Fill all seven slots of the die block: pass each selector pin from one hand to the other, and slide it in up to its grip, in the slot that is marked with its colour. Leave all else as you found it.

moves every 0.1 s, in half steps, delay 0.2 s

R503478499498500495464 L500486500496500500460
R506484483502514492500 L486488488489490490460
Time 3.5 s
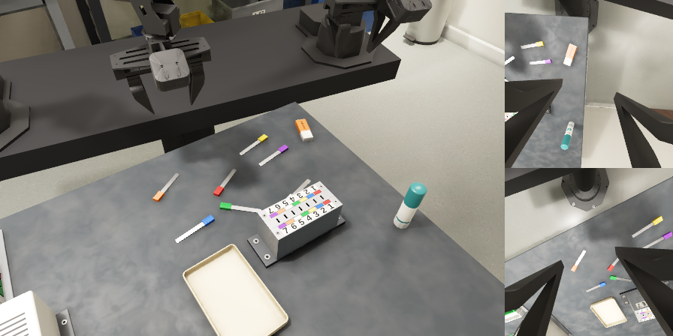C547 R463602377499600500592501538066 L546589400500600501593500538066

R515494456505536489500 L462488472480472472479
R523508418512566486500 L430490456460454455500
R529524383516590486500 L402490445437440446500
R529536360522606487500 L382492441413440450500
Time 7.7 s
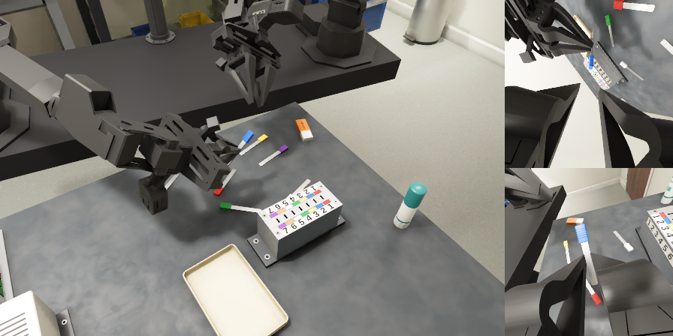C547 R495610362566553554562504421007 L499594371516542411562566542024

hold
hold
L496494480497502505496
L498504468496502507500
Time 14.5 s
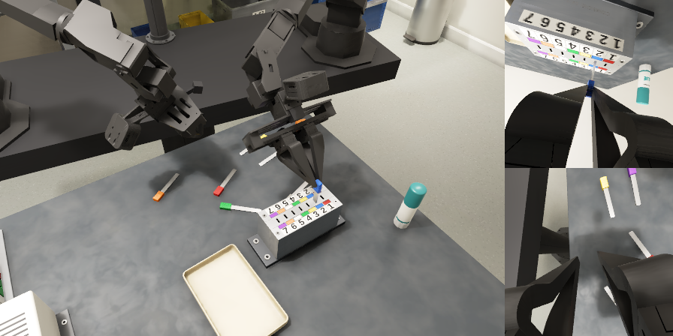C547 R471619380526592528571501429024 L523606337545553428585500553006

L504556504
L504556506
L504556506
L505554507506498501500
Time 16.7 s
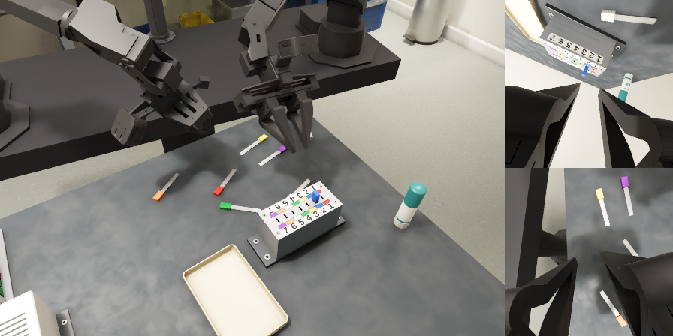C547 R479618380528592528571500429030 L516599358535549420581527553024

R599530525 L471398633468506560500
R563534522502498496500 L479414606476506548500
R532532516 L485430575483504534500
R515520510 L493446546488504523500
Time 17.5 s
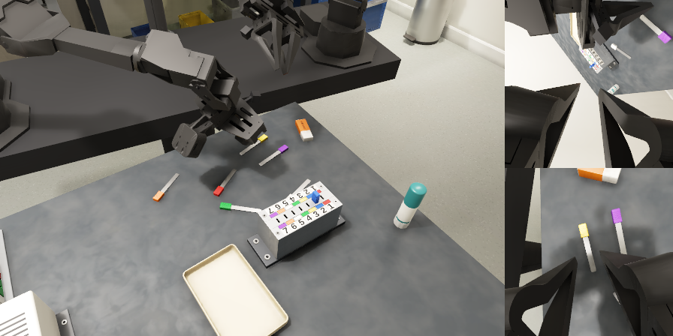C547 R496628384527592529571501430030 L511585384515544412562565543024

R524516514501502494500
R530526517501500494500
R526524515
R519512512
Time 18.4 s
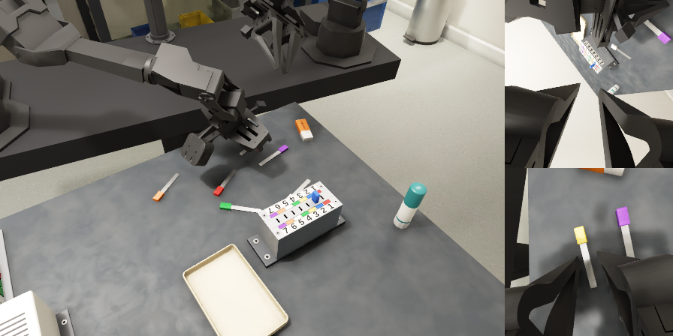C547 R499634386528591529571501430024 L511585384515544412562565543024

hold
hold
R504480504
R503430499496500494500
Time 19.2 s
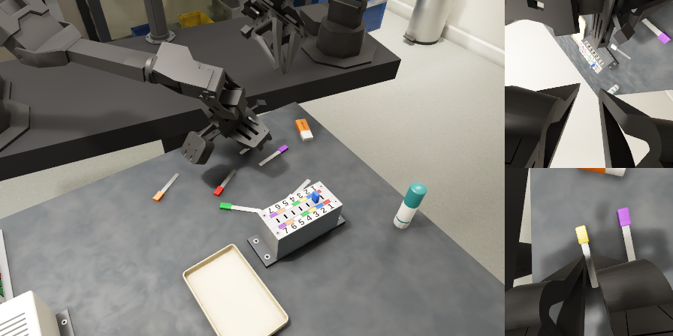C547 R498631386527591532571503430007 L511585384515544412562566543024

R533298411572518418500 L487500453
R534304405568532413500 L488504452497500501500
R529326411558542419500 L487502453
R520360429542540438500 L489500459
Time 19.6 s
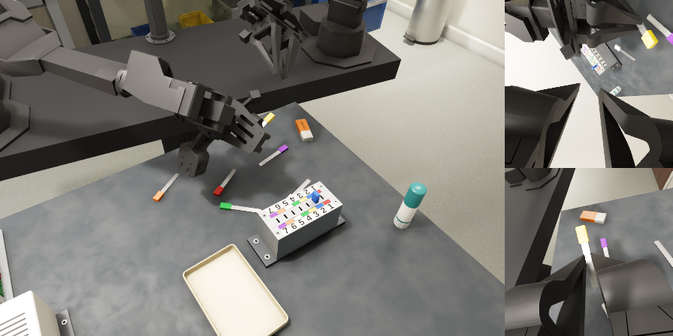C547 R503612377554561558569507428007 L510586379515544411561566543024

R512386450527532455500 L490496466
R505406471514522471500 L491492473
L493490479
R498422495
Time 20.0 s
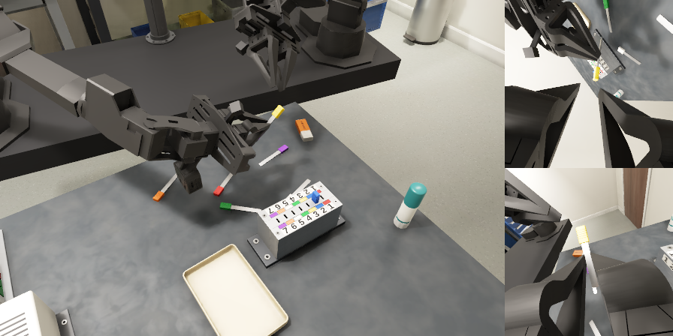C547 R505603367575535556557509418007 L508589374516544412561566544024

hold
hold
hold
L500492478496502504496
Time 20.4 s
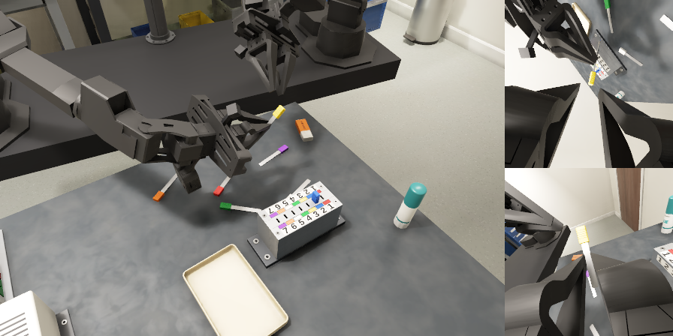C547 R506602367577533555555510417007 L508589373516544412561566544024

L504502464493502505500
L507508454
L507508454493502505500
L504500466
hold
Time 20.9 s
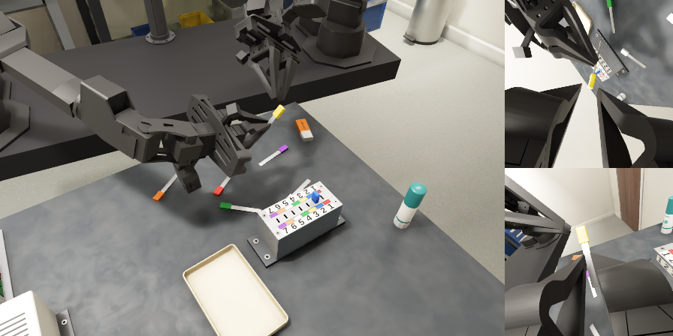C547 R506602367577533555555510417007 L509592369514543411560567543020

hold
hold
L497482492497500501480
hold
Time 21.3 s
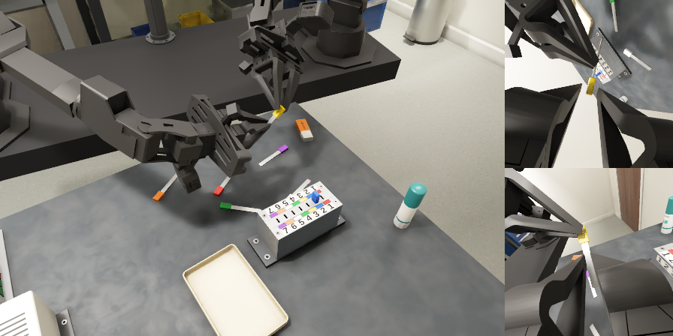C547 R506602367577533555555510417007 L510593367514543411560568542020

hold
L498482495496500503500
R498428499496500487517
hold
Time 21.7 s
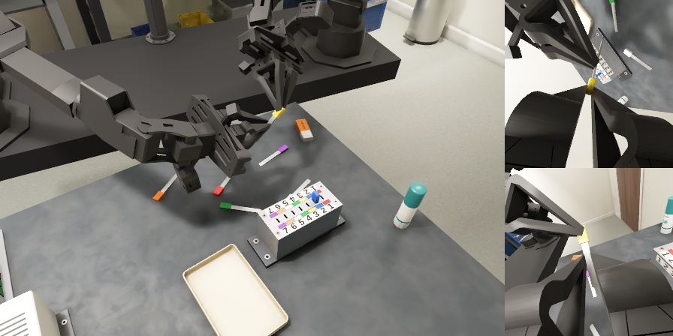C547 R506602367577533555555510417007 L510593366514543411561567542006

hold
R498430499
R495430497
R475426483494500490500
R452426467487496489500 L500482491496500498500
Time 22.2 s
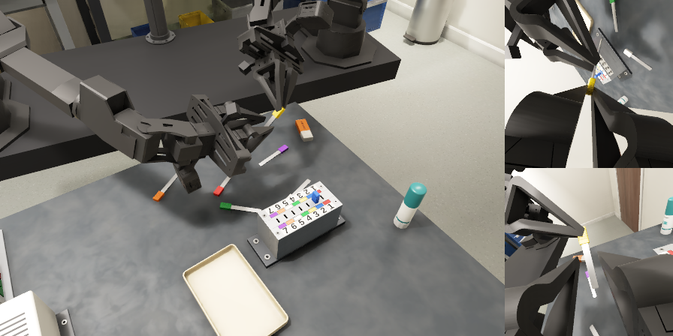C547 R506602367577533555555509417024 L509593366514543411560568542006

R431438450461484485500 L506478470497496479500
R421460438431470477500 L515474443500492451500
R426498434404454472500 L525468410510490422500
R435530434391442472500 L532466386520488407500
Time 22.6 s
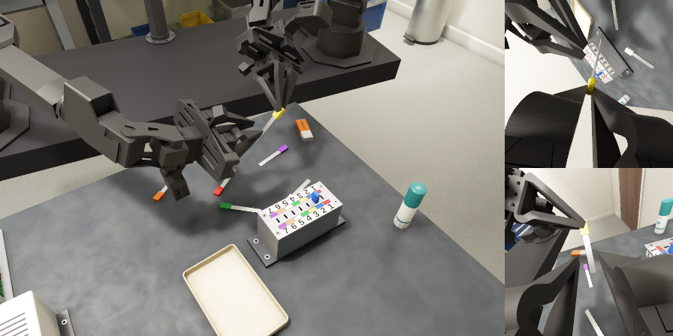C547 R498602361574538555561496421024 L510592364518542411567561542006

R444540438385434471500 L537472382529488411500
R451540442386428472500 L538484392531488428500
R458540445397428478500 L537500409523492453500
R464536451410432484500 L532510422515494474500
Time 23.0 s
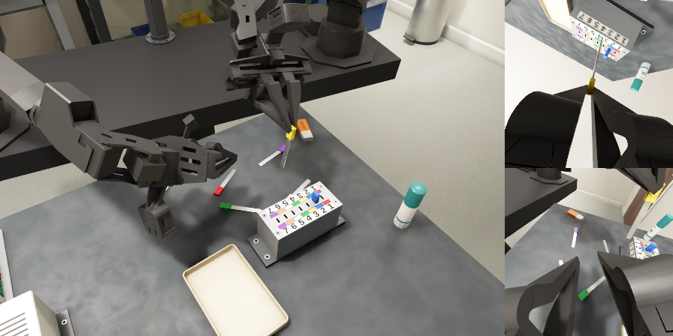C547 R488612352563560549578450462024 L514590347542539418585516551006

R474526462432448488500 L528512440505498489500
R484514474453462492500 L522506455
R492500485473478496500 L516496472
hold
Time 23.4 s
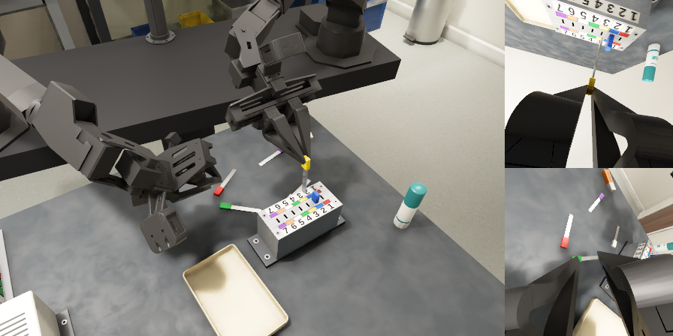C547 R483619346553575540578439511024 L519595337549540422585501553006

L503480490495500502500
hold
L500476496
L498466504491502504500
L497460510487502507500
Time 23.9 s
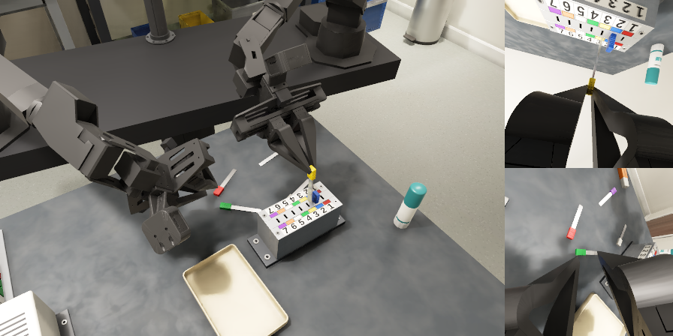C547 R482620345551577539578440517024 L520596335549540422585501553006

L496482509491502504500
L495496506495502502500
L491494500
L487486498498500504500
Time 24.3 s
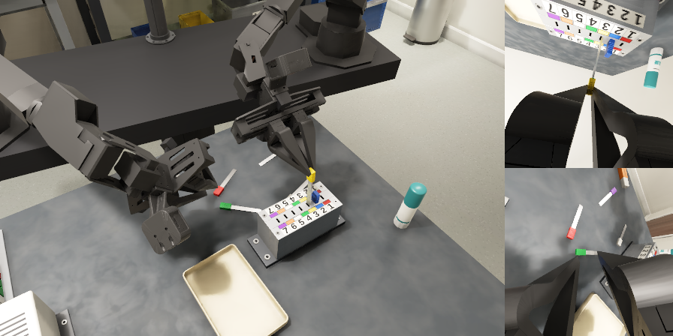C547 R482620345551577539578440517024 L520597336548539421585502553006

L489468504495500506500
L491456509492500507500
L496472504498500508500
L501492498505500507500
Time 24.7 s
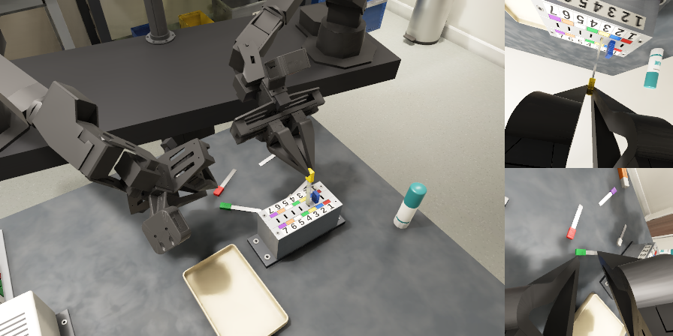C547 R482620345551577539578440517024 L519598336548539422585503553006

L504500493511500510500
L505498489511500510500
L504498488507500508500
hold
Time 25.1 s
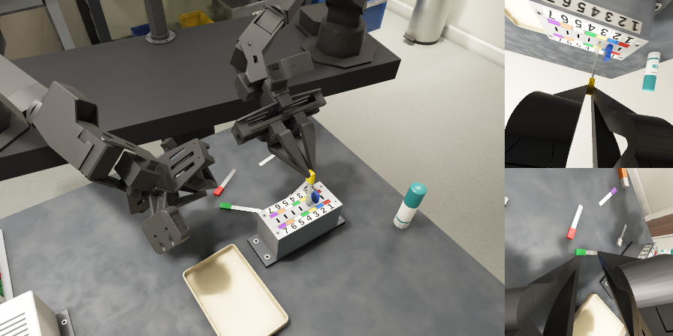C547 R482620345551577539578440517024 L520599336547545424584502554006

hold
hold
L500504500500498504500
L500520504503500504500
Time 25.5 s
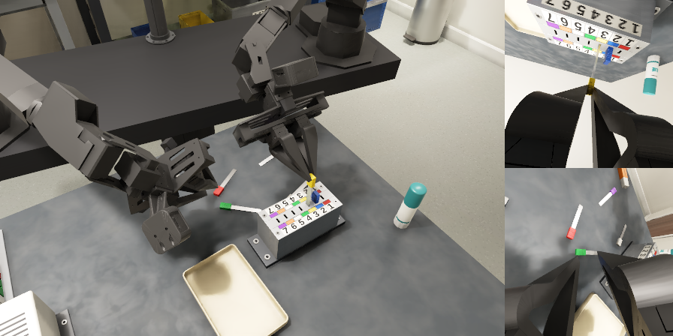C547 R482620345551577539578440517024 L520600335546547425584502554006

L497536505
L497552505504500504500
L496560507
L496564507
L496570507508500502500
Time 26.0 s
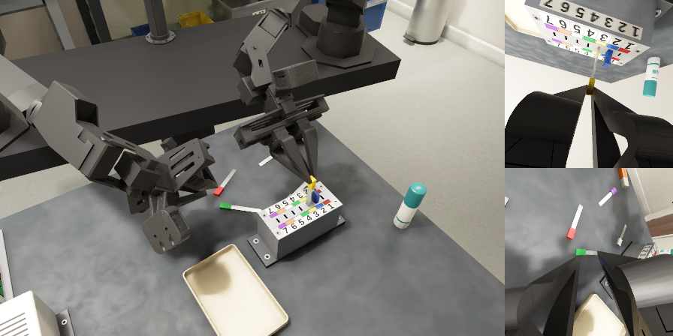C547 R482620345551577539578440517024 L520602335546546424585503553006

L498576508
L499578506
L499582506
L499578506510498503500
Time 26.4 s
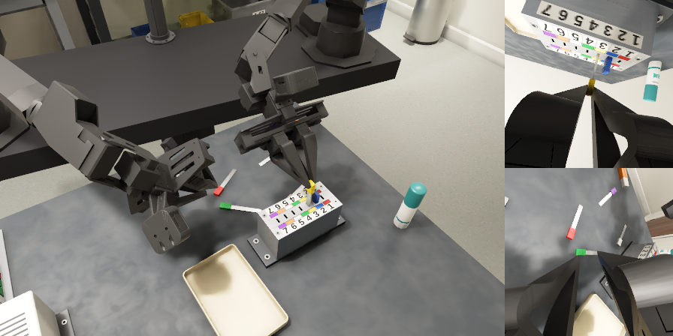C547 R482620345551577539578440517024 L520605335545546424585504553006

L499572506
L499556506
hold
hold
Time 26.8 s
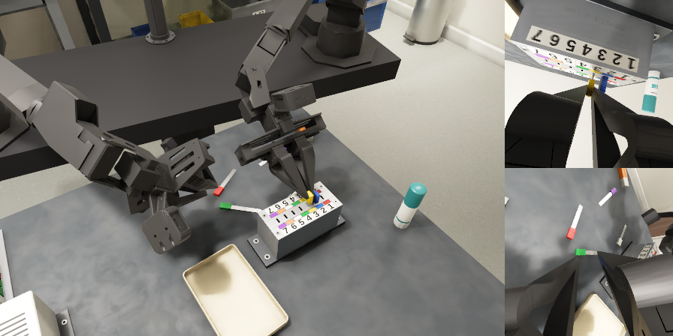C547 R482620345551577539578440517024 L520611334545547424585503553006

hold
L499496502498498504500
L499468497494500504510
L500462496492500503506
L500460496
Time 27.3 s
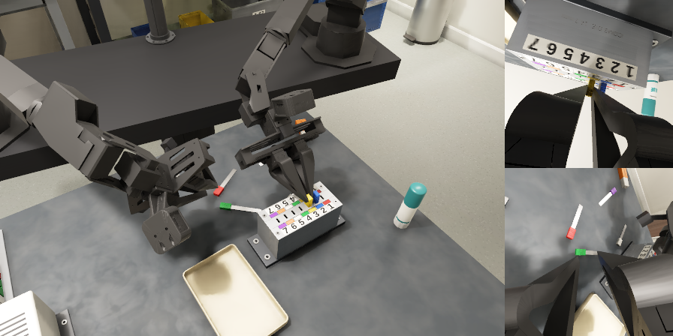C547 R482620345551577539578440517024 L520612334545547425585503553011

hold
L504456500
L493438519
R505484498494496495506 L482414540491498504500
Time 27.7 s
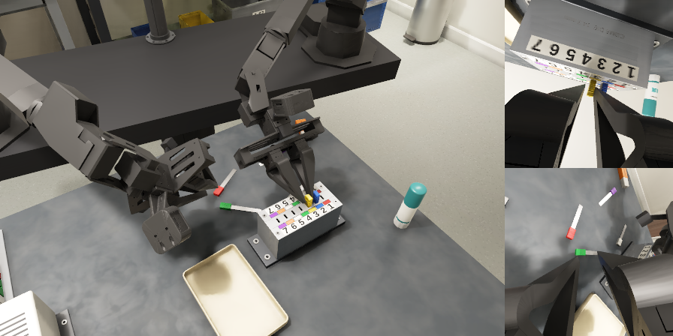C547 R482620345551577539578440517024 L520612334545547424585503552012

R512490499478480496500 L471396564
R518496500456460494500 L456378579485496508512
R528502503434438494500 L440376598482494509500
R535504506416420494500 L423382614479492512500
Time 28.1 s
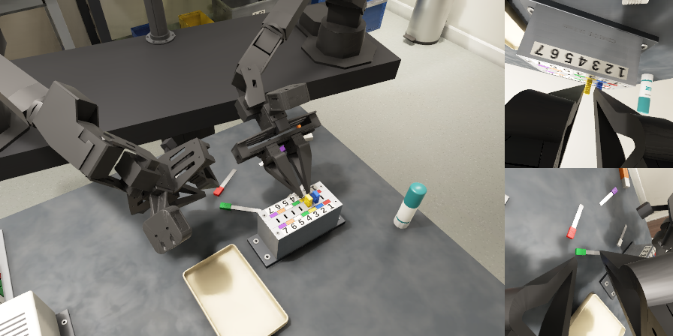C547 R483620344549580536576441528030 L516607341546547425585503553017

R541506507408410496500 L412382626476492513500
R545508509405406497500 L410384632474492516500
R544506506413412499500 L419390627474492516500
R540504504424422500500 L429402615477492515500
